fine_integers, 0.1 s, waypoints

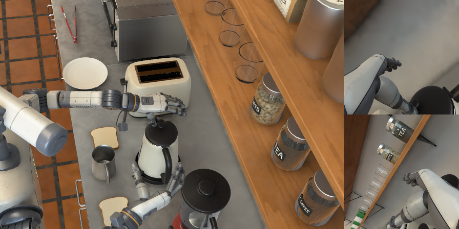R 408 -73 545, 26 95 18, 96 -27 3, 96, tips 15 -12 123, 21 106 124, 4 106 125, -13 107 122, -28 104 102. L 550 269 291, 56 0 -83, -82 16 -56, 96, tips 15 12 123, 21 -106 124, 4 -106 125, -13 -107 121, -27 -102 104. Camera 186 -705 1569, 23 60 -77, 96 -26 9
40817,-7276,54451,-12435,-9795,-15166,9600,1492,-1201,12307,2112,10563,12425,393,10631,12533,-1256,10666,12163,-2815,10434,10224,55024,26947,29087,-17065,20067,-5211,9600,1482,1232,12294,2116,-10595,12409,378,-10633,12532,-1272,-10704,12149,-2719,-10168,10366

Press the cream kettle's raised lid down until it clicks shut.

40823,-7280,54450,-12435,-9793,-15167,9600,1492,-1200,12307,2113,10562,12425,393,10631,12533,-1256,10666,12164,-2816,10434,10224,54796,28047,27087,-17067,20057,-5187,9600,1469,1245,12314,2105,-10616,12433,383,-10650,12530,-1267,-10700,12153,-2854,-10374,10270
